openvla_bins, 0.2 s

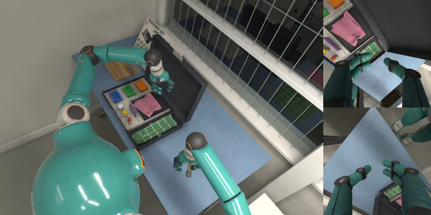R 103 257 965, -7 59 81, -99 -13 1, 26, tips 0 -22 145, 12 21 146, -12 21 146. L 13 -90 1145, 22 51 83, 97 -5 -22, 29, tips 0 24 145, 12 -23 147, -12 -23 147. Base. Camera 1129, 7 -60 -80

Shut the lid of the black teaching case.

146 143 112 129 116 111 52 128 128 128 128 128 128 128 128 128 123 114 120 120 116 102 60 128 128 128 128 128 128 128 128 128 128 128 128
